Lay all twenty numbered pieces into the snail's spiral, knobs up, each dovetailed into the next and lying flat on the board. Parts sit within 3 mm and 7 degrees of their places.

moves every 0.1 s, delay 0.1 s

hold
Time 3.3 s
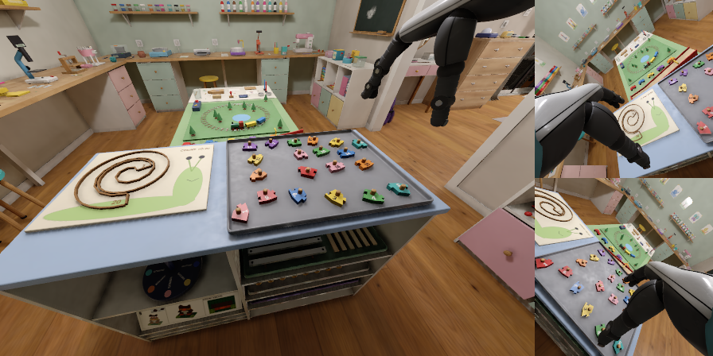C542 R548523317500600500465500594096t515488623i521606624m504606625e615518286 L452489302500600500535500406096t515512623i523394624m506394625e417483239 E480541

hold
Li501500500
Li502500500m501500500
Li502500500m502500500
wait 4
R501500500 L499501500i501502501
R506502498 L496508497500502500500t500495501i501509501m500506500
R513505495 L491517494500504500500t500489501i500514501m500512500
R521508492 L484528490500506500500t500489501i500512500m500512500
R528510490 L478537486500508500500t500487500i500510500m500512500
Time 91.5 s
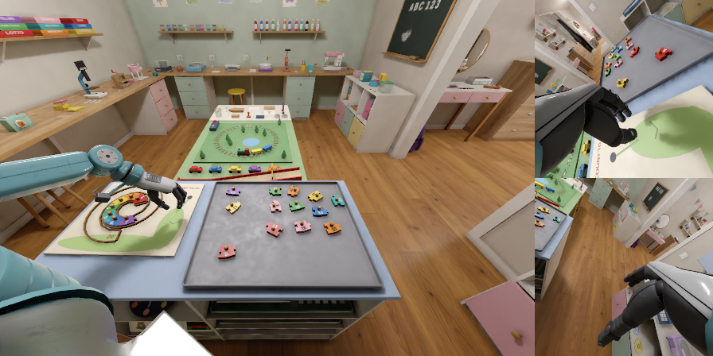C541 R630545214500600500549500587096t515488623i521606624m504606625e592528134 L426616348501600502404501471023t515472624i524434625m506434625e375545282 E529541

L567500507500499500500
L566500508500498500500
L566499508
L566499507500499499500
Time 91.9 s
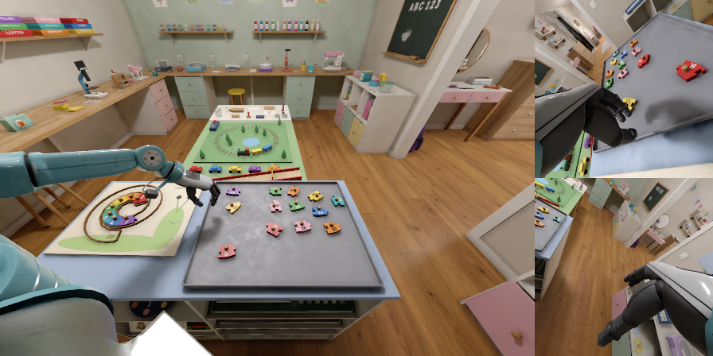C541 R630545214500600500549500587096t515488623i521606624m504606625e592528134 L450616351500600501405500469023t515472624i524434625m506434625e381544293 E529541

L566499507500499499500e534500541
L566500507500498500500e539496541
L565500508500498500500
L563500508
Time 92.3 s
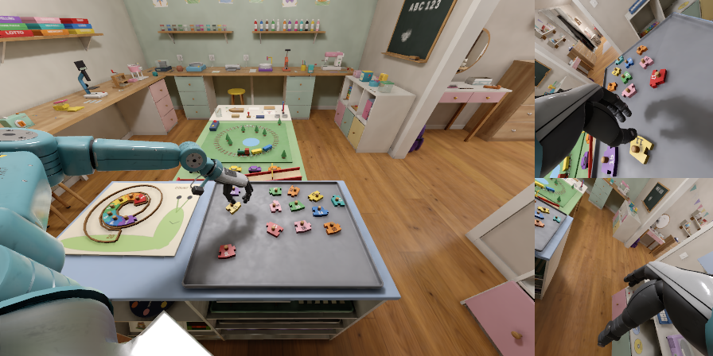C541 R630545214500600500549500587096t515488623i521606624m504606625e592528134 L481615354500600501406500467023t515472624i524434625m506434625e399543315 E529541

L557500507500499500500
L549500505500499500500
L536503504
L523508503500499500500
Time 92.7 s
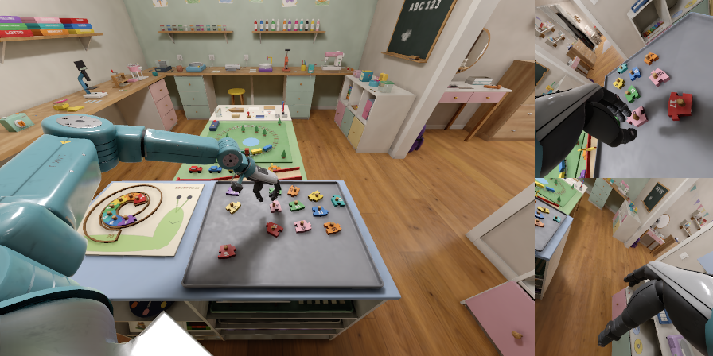C541 R630545214500600500549500587096t515488623i521606624m504606625e592528134 L501616357500600500406500466023t515472624i524434625m506434625e413543323 E529541

L511509502
hold
L500501500
hold
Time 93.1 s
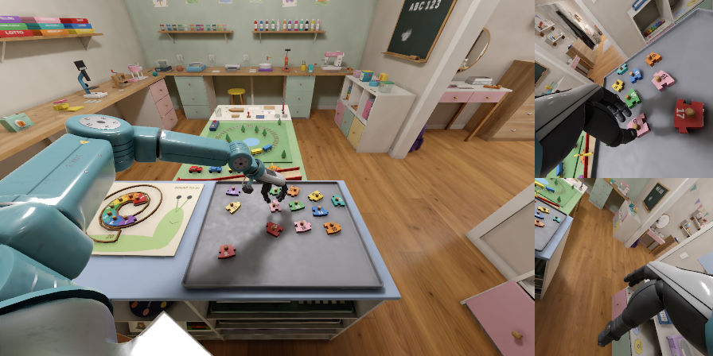C541 R630545214500600500549500587096t515488623i521606624m504606625e592528134 L505618357500600500406500466023t515472624i524434625m506434625e419545326 E529541

hold
L500508500t500496500i500505500m500505500
L500516500
L500518500t500496500i500505500m500505500e504505501
L500513500t500496500i500505500m500505500e504503501
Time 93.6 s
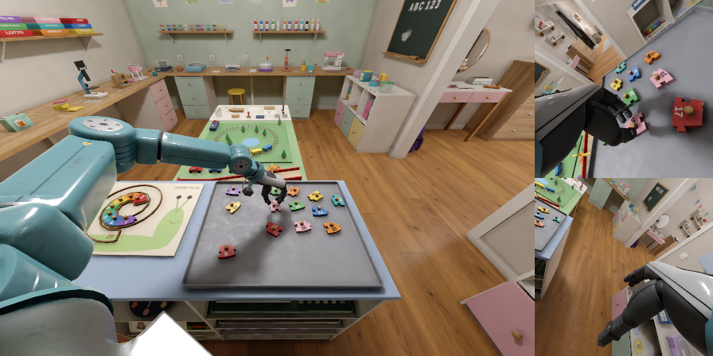C541 R630545214500600500549500587096t515488623i521606624m504606625e592528134 L505622357500600500406500465016t515469624i524438625m506439625e420547326 E529541

L500507500i500505500m500505500e501501500
Lt500497500i500505500m500505500
Lt500496500i500506500m500505500
L500500500t500496500i500506500m500505500
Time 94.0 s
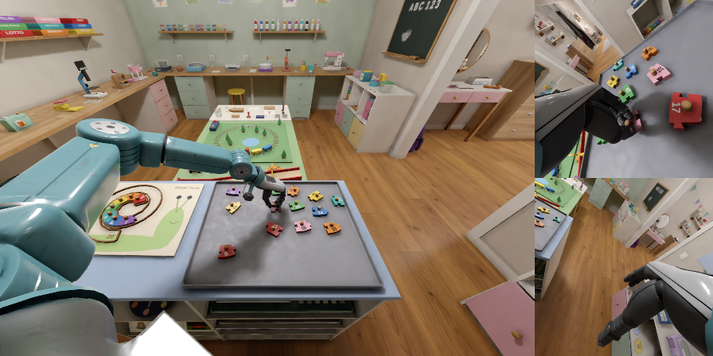C541 R630545214500600500549500587096t515488623i521606624m504606625e592528134 L505625357500600500406500466007t515466624i524444626m506444626e421547326 E529541

Lt500499499i500501499m500501499
Lt500495498i499502498m500502498
Lt501493498
L500495500i499503499m500503499
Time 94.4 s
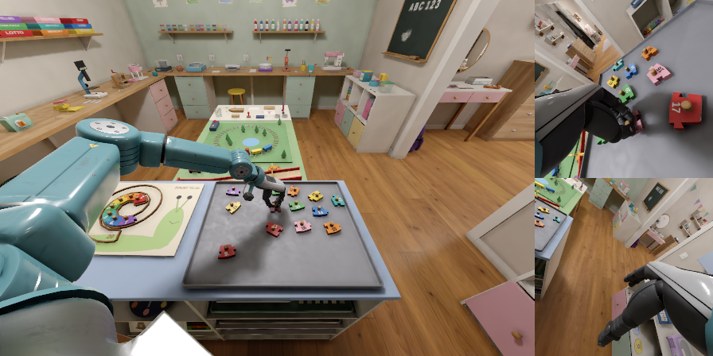C541 R630545214500600500549500587096t515488623i521606624m504606625e592528134 L505625357500600500406500466005t515466624i524446625m507446625e421547326 E529541

L500487500
L494479500500502500500
L482475498500504501500
L466478497500507502500
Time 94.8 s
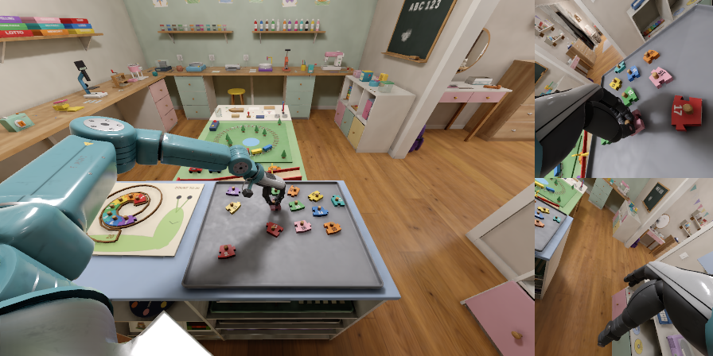C541 R630545214500600500549500587096t515488623i521606624m504606625e592528134 L504620357500600500406500466004t516464624i524445625m507445625e419545326 E529541

L452487496500511502500
L443495495499514502500
L439499495499515503500
L437500495500515503500
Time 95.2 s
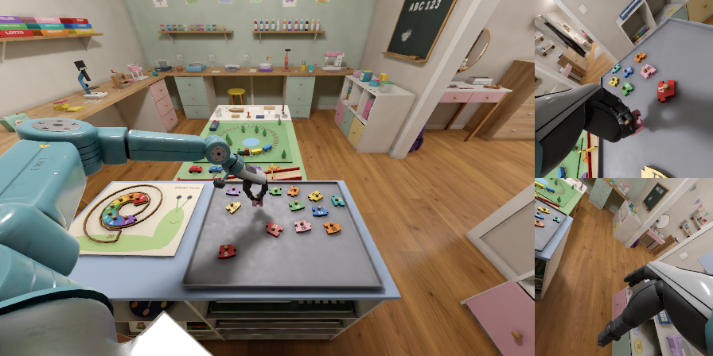C541 R630545214500600500549500587096t515488623i521606624m504606625e592528134 L486614356497600501402497480004t516464624i524445625m507446625e404544318 E529541

L437501495500515502500
L437501494500515502500
L437501494500514503500
L436500495500514503500
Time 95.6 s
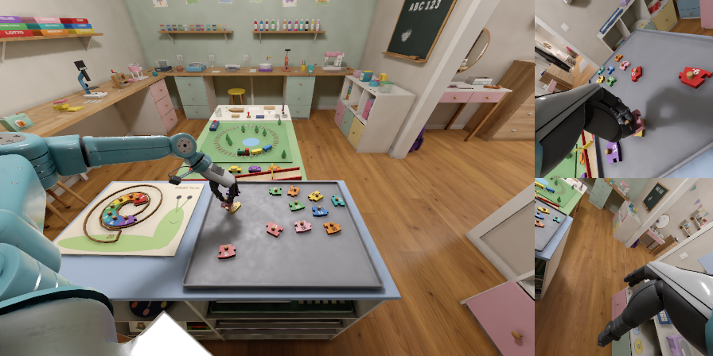C541 R630545214500600500549500587096t515488623i521606624m504606625e592528134 L457614353494600503400494504004t516464624i524445625m507446625e388544304 E529541

L436501495500515503500
L437501494501515503500
L437501494501515503500
L436501494501514503500
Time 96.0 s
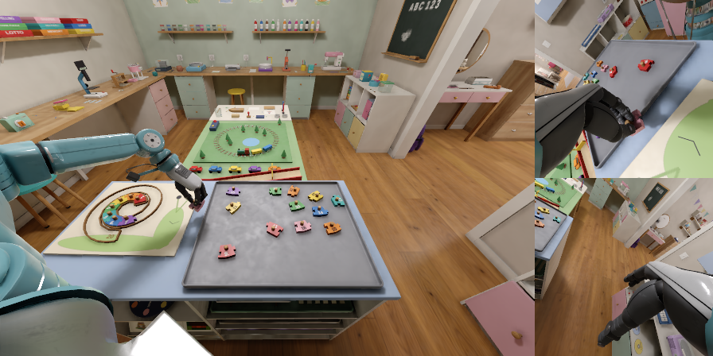C541 R630545214500600500549500587096t515488623i521606624m504606625e592528134 L434614351492600505403491522004t516464624i524445625m507446625e383544298 E529541

L436501495500514503500
L437501495501514503500
Re500500500 L440501495501514502500e496503494
L447502495501512502500
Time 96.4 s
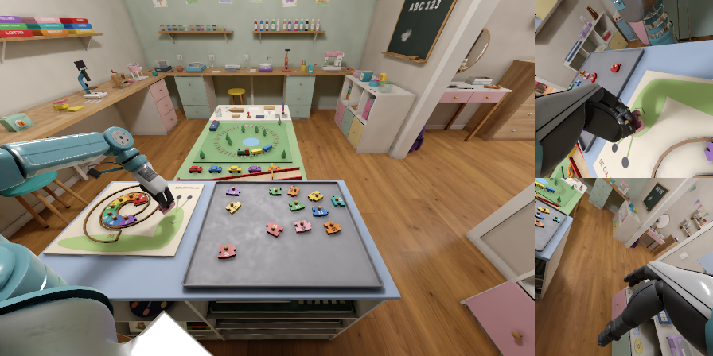C541 R630545214500600500549500587096t515488623i521606624m504606625e592528134 L405614348491599509411488543004t516464624i524445625m507446625e379543291 E529541

L456505496501510503500
L468509497501508503500
L481512499501505503500
L492511500501502502500
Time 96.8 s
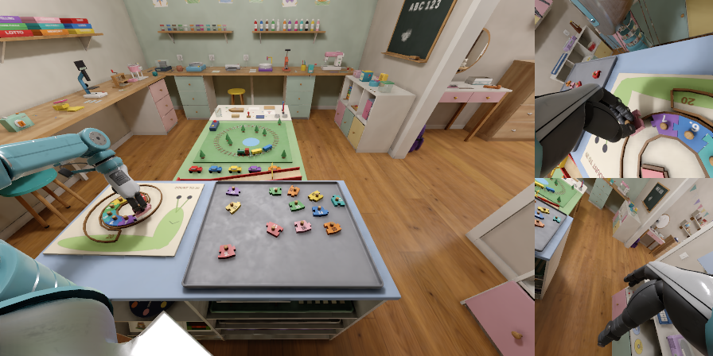C541 R630545214500600500549500587096t515488623i521606624m504606625e592528134 L389616347490599512417485554004t516464624i524445625m507446625e380544292 E529541

L497505500
hold
hold
hold
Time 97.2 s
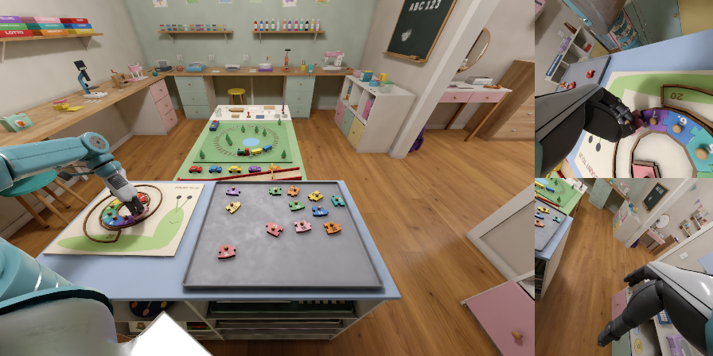C541 R630545214500600500549500587096t515488623i521606624m504606625e592528134 L387618347489599513418484555004t516464624i524445625m507446625e380544292 E529541

L500502500500502500500
L500504499500504500500
L500505499
L500505500
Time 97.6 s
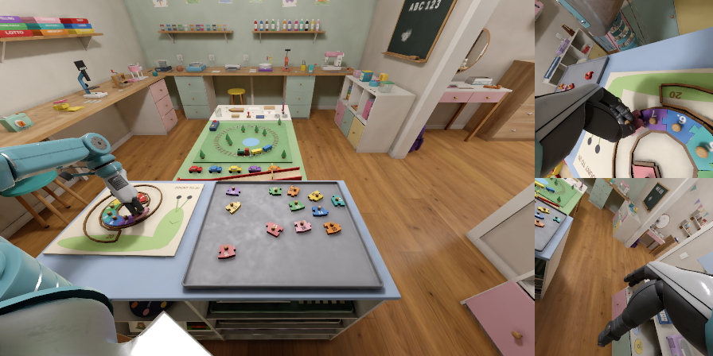C541 R630545214500600500549500587096t515488623i521606624m504606625e592528134 L387620347490599514420484558004t516464624i524445625m507446625e380544293 E529541

L499503499500501499500
L498502498
L498501499500502500500
L499500501
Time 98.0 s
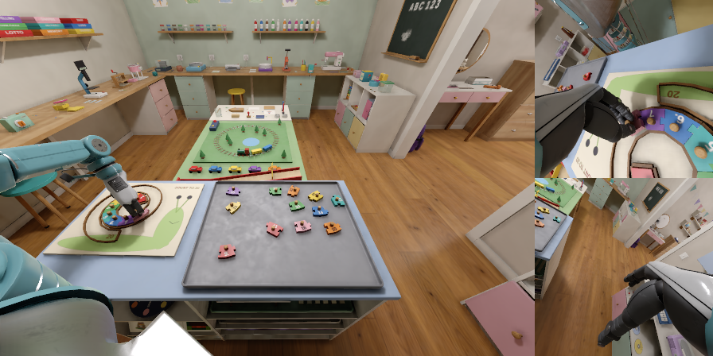C541 R630545214500600500549500587096t515488623i521606624m504606625e592528134 L387621346491599514421484559004t516464624i524445625m507446625e380544293 E529541

L499500503
L499500503500501500500
L499501501
L500502500499500500500
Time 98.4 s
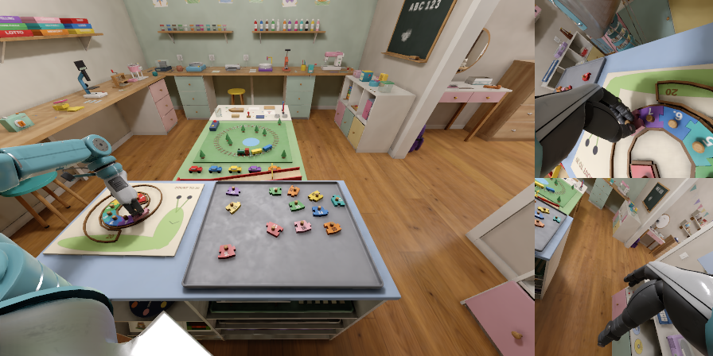C541 R630545214500600500549500587096t515488623i521606624m504606625e592528134 L386621347491599514422484560004t516464624i524445625m507446625e381544294 E529541

L500503501496499500500
L500503502494499499500
L501502502494500498500
L501501500496500497500
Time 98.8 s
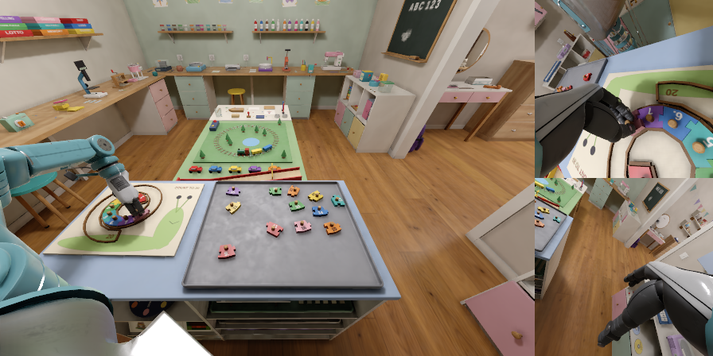C541 R630545214500600500549500587096t515488623i521606624m504606625e592528134 L386622347491599508421489560004t516464624i524445625m507446625e383545297 E529541

L500501500498500497500
L499501500497500496500
L498502501496500495500
L499503502496500495500
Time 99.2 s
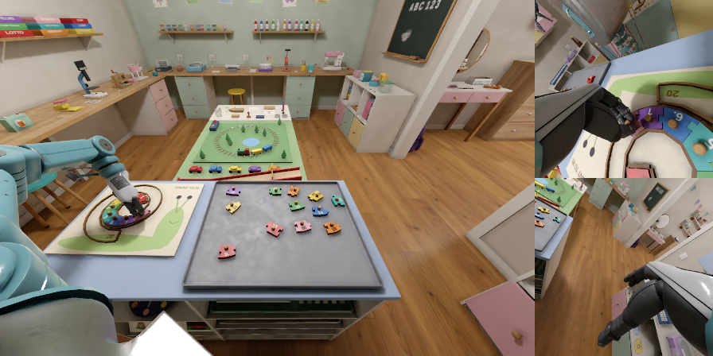C541 R630545214500600500549500587096t515488623i521606624m504606625e592528134 L386622347498600502421497561004t516465624i524445625m507446625e387547303 E529541

L499505501498500497500
L499505501499500498500
L499503501
hold
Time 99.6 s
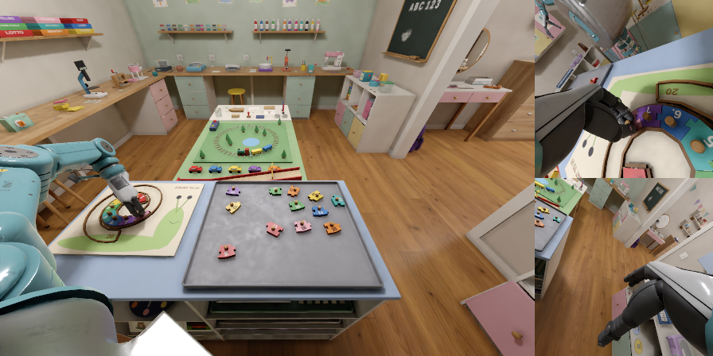C541 R630545214500600500549500587096t515488623i521606624m504606625e592528134 L386624348502600500421501561004t516465624i524445625m507446625e391549306 E529541

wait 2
L499500500t500497499i500501500m500501499
Lt500501500i500501500m500501500
L500499500i500499500m500499500
L500499500t500502500i500498500m500498500
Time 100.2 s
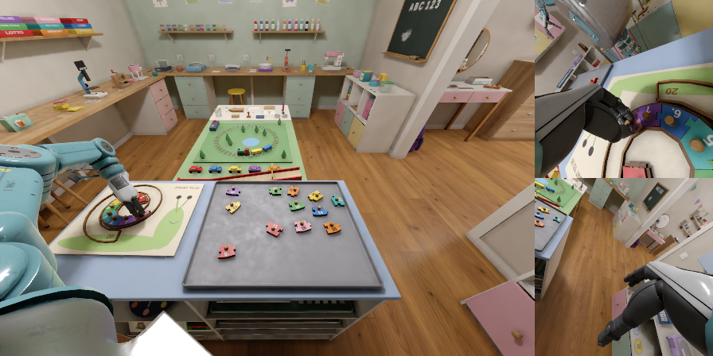C541 R630545214500600500549500587096t515488623i521606624m504606625e592528134 L386624348502600500421501561005t516466624i524445626m507445626e391549306 E529541

L500498500t500502500i500497500m500497500
L500496500t500503500i500497500m500497500
L501491500t500507500i500491500m500490500
L504486499t500505500
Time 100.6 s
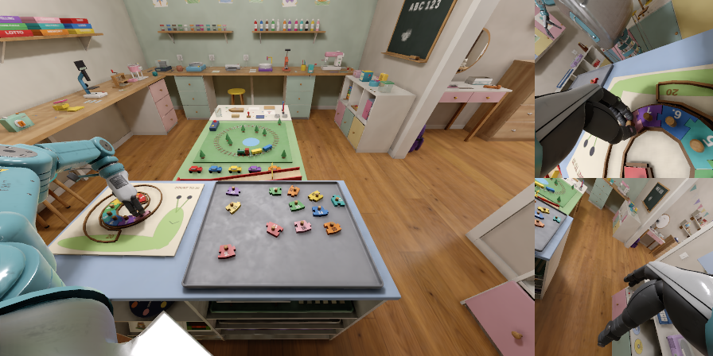C541 R630545214500600500549500587096t515488623i521606624m504606625e592528134 L386622348501600500421501561011t515468624i524442626m507442626e390549306 E529541

L515482494t500503500
L529483488
L544489482500501500500
L555496479
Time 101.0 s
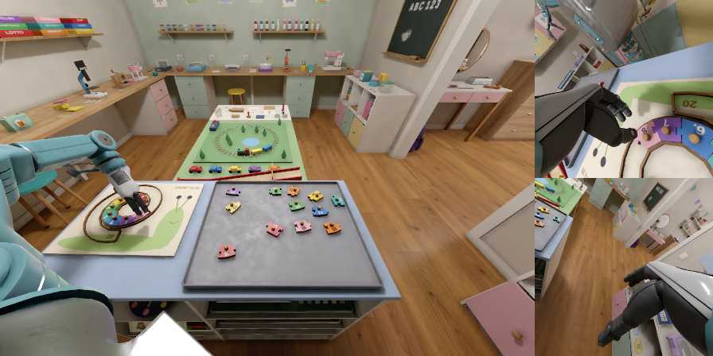C541 R630545214500600500549500587096t515488623i521606624m504606625e592528134 L394616345501600501421501561023t515473624i524434626m507434626e384545299 E529541

L561499477500501500500
L563500475
L564500475499501499500
L564500475
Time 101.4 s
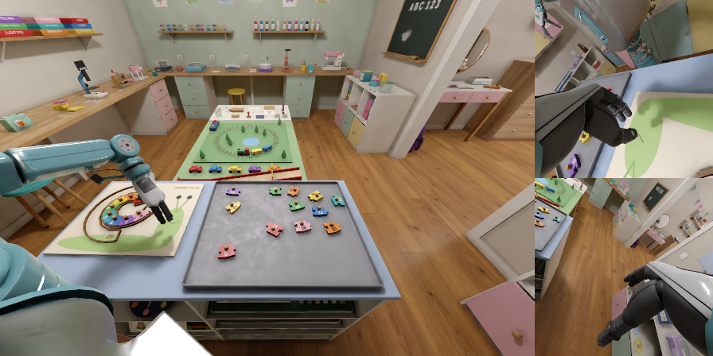C541 R630545214500600500549500587096t515488623i521606624m504606625e592528134 L419615335500600501422499562023t515473624i524434626m507434626e379544292 E529541

L564501475499501499500
L563501475
L562501476
L559501477
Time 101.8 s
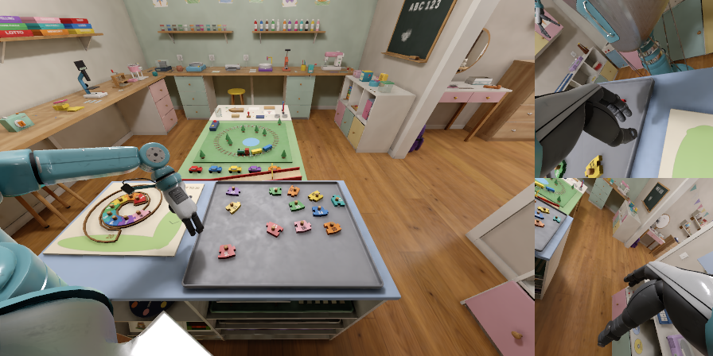C541 R630545214500600500549500587096t515488623i521606624m504606625e592528134 L448615324500600500423500563023t515473624i524434626m507434626e383544297 E529541

L552501479500501499500e517500525
L543502483
L529505489
L517510493499500500500
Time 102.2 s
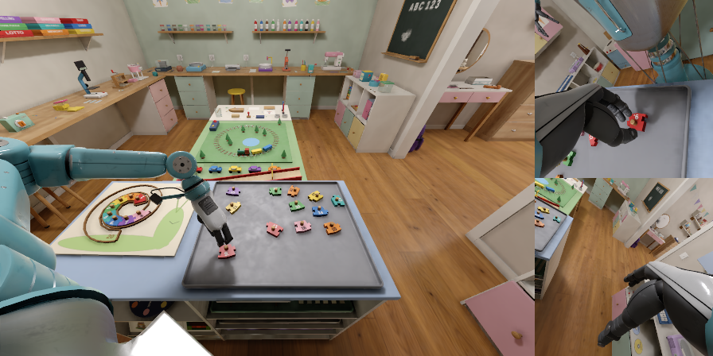C541 R630545214500600500549500587096t515488623i521606624m504606625e592528134 L465616317500600501423499564023t515473624i524434626m507434626e388544304 E529541

L507507497
L502503499
hold
hold
hold
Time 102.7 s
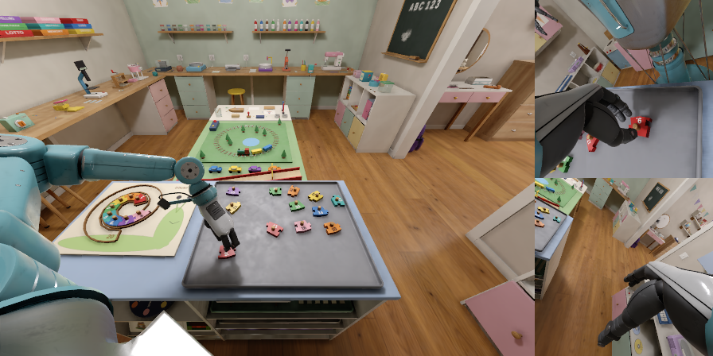C541 R630545214500600500549500587096t515488623i521606624m504606625e592528134 L468618316500600500423500564023t515473624i524434626m507434626e391545308 E529541

L500509500t500494500i499506500m500506500
L500516499
L499517499i500507500m500506500
L500513500t500495500i500507500m500506500
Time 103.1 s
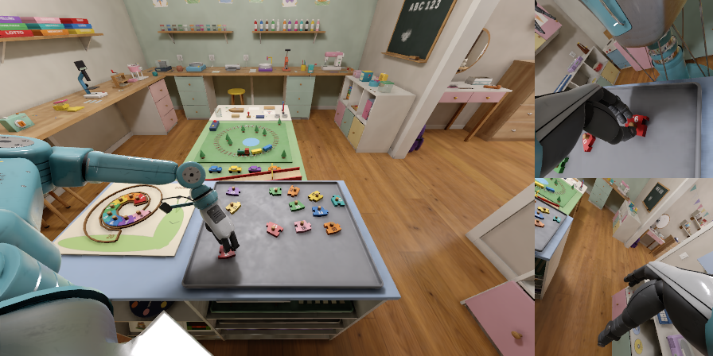C541 R630545214500600500549500587096t515488623i521606624m504606625e592528134 L468622316500600500423500564014t516468624i524439626m507439626e392546308 E529541

L500508500t500496500i500506500m500506500
Lt500496500i500507500m500506500
Lt499500499i500506499m500506499
Lt500496498i499503498m499502498
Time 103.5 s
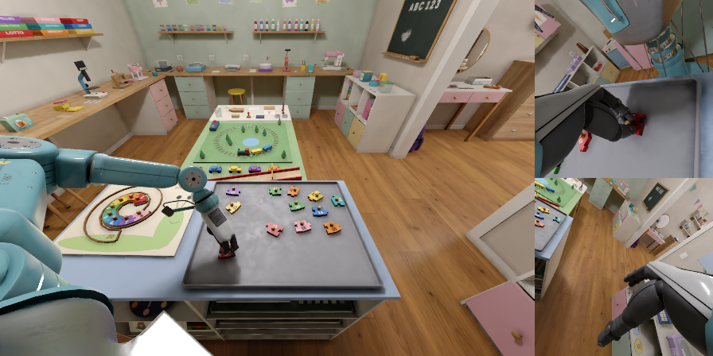C541 R630545214500600500549500587096t515488623i521606624m504606625e592528134 L468625316500600500423500564005t516466625i524447627m507445626e393547309 E529541

Lt500492497i499503498m499502498
Li499501499
hold
L500495500
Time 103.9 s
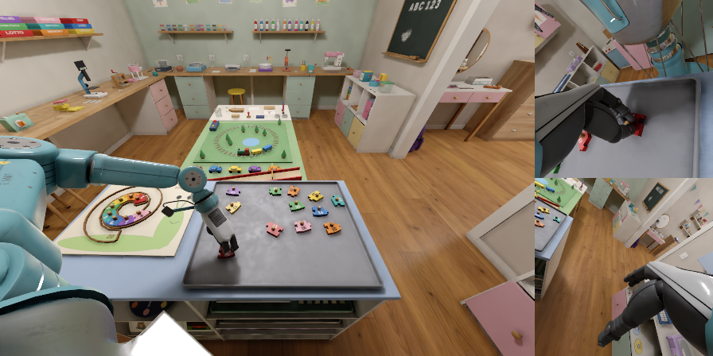C541 R630545214500600500549500587096t515488623i521606624m504606625e592528134 L468625316500600500423500564004t515465624i524447625m506445625e393547309 E529541

L499486500m500503499
L493478504501496500500
L480474511502491500500
L465479518502484500500
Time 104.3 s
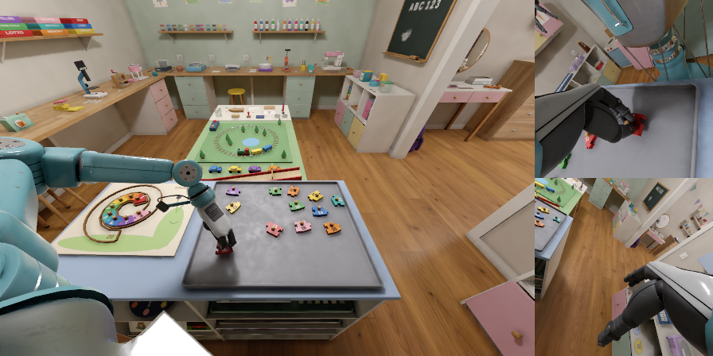C541 R630545214500600500549500587096t515488623i521606624m504606625e592528134 L466619317500600501421499561004t515464624i524446626m506444625e390545307 E529541

L452488525502477501500
L445496529503473501500
L442500531503472501500e477502459
L441501531503472502500e483503463
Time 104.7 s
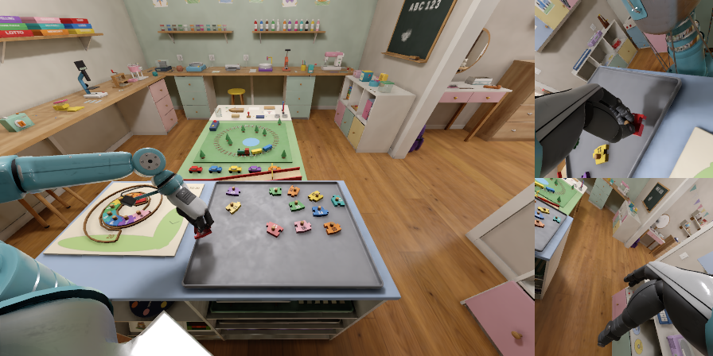C541 R630545214500600500549500587096t515488623i521606624m504606625e592528134 L446614328499600505405497532004t515464624i524446626m506444625e379544290 E529541

L441500531503472502500e488502469
L441500531503472502500e492501477
L442500531502472503500e495501484
L443500531502472503500
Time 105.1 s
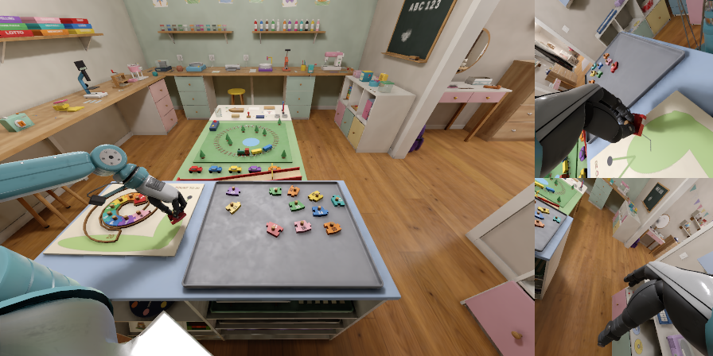C541 R630545214500600500549500587096t515488623i521606624m504606625e592528134 L421614341494600507401495492004t515464624i524446626m506444625e373545277 E529541

L445500531502473503500
L449502528502475503500
L457504524502479504500
L470507517502485504500
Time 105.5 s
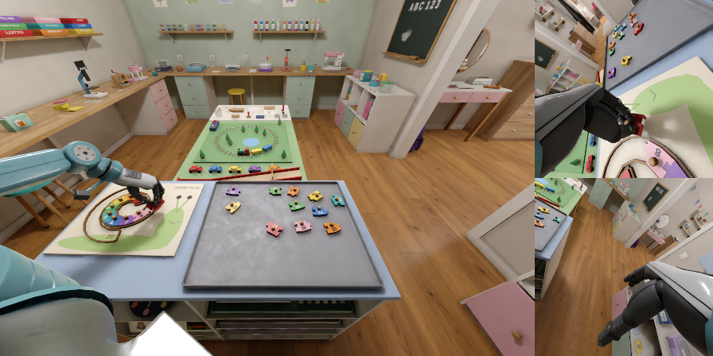C541 R630545214500600500549500587096t515488623i521606624m504606625e592528134 L397615353487599505412491453004t515464624i524446626m506444625e373544275 E529541

L483511510502491504500
L493511505
L498507502
Lt502494499i499503499
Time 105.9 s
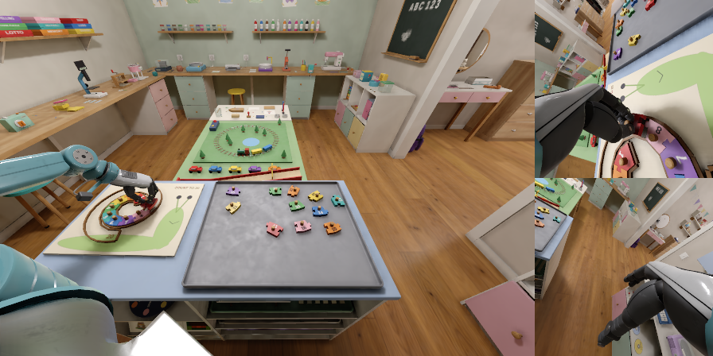C541 R630545214500600500549500587096t515488623i521606624m504606625e592528134 L392618356484599505417489445004t515464624i524446626m506444625e373544277 E529541

hold
hold
L500501499500501499500t501495499
L499503499499503498500t500496499i500503499
